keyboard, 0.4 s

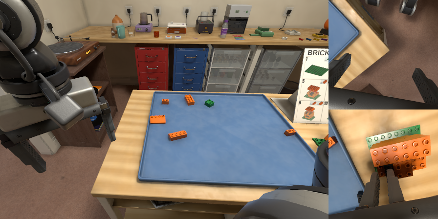R 583 345 309, 1 100 1, 99 -1 -14, 15. L -158 227 172, 0 100 0, -84 0 -55, 110. Base. Camera 1224, 0 62 78, 100 0 0

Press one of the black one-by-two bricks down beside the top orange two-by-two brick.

R> d1 r9 w1 x1
